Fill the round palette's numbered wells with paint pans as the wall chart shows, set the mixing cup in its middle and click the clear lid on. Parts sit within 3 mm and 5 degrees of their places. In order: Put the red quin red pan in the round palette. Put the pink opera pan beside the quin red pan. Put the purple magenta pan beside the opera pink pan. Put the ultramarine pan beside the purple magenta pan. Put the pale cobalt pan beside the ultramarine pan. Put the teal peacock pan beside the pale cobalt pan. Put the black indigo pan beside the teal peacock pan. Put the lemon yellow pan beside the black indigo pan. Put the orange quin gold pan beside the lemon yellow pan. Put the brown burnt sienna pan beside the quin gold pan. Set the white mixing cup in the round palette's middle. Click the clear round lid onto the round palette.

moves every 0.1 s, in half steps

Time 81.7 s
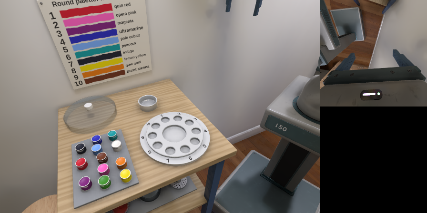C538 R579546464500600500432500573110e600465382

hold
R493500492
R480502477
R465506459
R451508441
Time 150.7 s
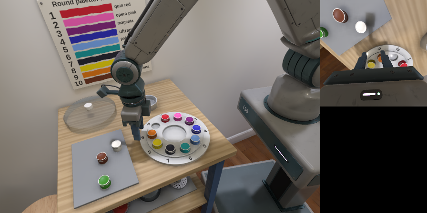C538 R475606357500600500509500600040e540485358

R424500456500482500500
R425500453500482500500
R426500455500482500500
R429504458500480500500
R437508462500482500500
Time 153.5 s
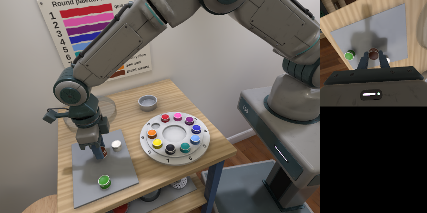C538 R451607342500600500483500599029e526503353

R551478544500490500500e535448518
R568492559500488500500
R578498569500488500500
R581500572500488500500
R582500569500488500500
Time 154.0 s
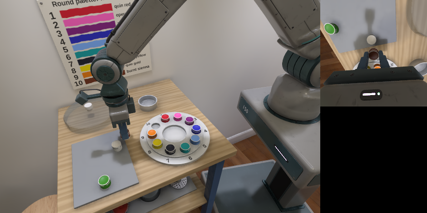C538 R469604358500600499473501596029e537488361

R580502568501488497500
R575508568501490497500
R569514561500490500500
R553514545500490500500
R535510528
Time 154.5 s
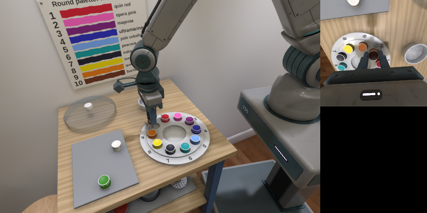C538 R488606374500600499463500593029e545480371

R515506514
hold
R500500500500498500500
hold
hold
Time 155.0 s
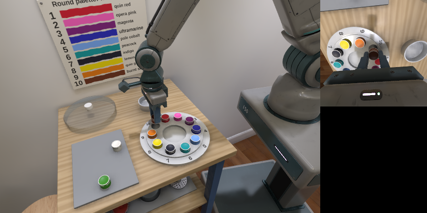C538 R490607375500600499462500592029e546479372

R497512499
R497526497
R497528497
R499520498
R500516500
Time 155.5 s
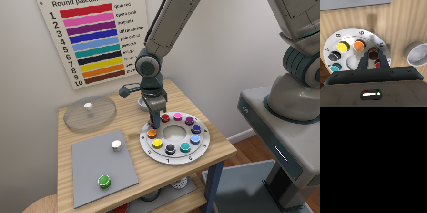C538 R489612375500600499462500592029e542482371

R500514500500500500511
R500510500
hold
hold
hold
hold
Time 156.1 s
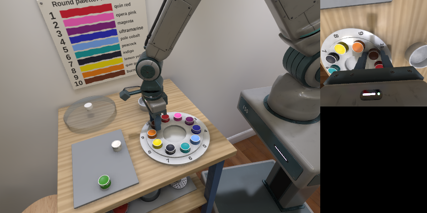C538 R489614375500600499462500592040e541483372

R500474500
R501452502500502500540
R499460515500506500540
R494482532500512500536
R486494558500514500500
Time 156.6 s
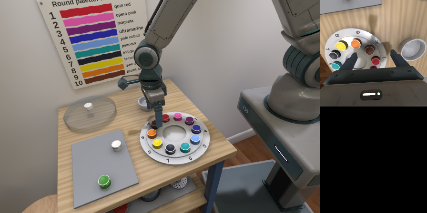C538 R488607380500600499467500595096e545480373

R483498575500514500500
R482500586499514498500
R481500587500514500500
R482504584500514500500
R485508575500514500500
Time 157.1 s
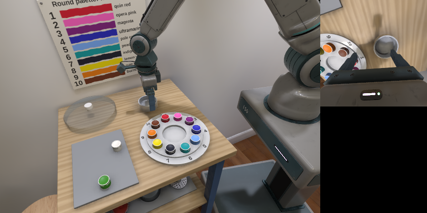C538 R484607402500600499480501598096e542483383

R487510557502512499500
R491508537502508499500
R497504518
hold
R500500500
hold
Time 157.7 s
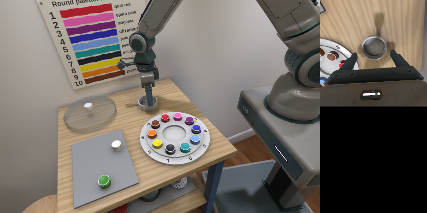C538 R482609409500600500485500599096e539486387

hold
R494506502
R488512502
R490524501
R496530501
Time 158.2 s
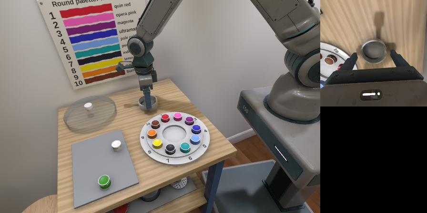C538 R481612410501600500485500599096e537488387

R500526500
R500520500
R500510500
hold
hold
R500500500500500500475
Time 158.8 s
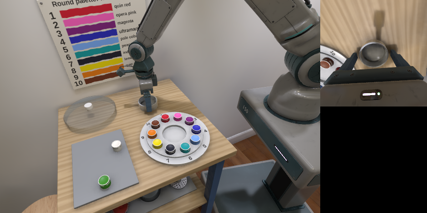C538 R480616410500600500485500599096e534490388

hold
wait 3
R500500500500500500492
hold
hold
R500476500
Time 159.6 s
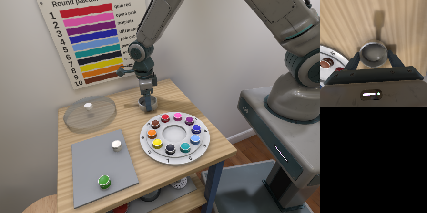C538 R480615410501600500485500599079e534491388

R501452497
R509440489
R517446475
R528468453
R540488432
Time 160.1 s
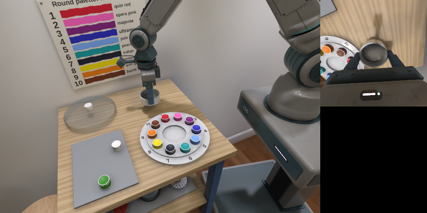C538 R485604402500600500485500599079e543482383

R548498416
R552500411498500501500
R556500408
R554500408
R550504411
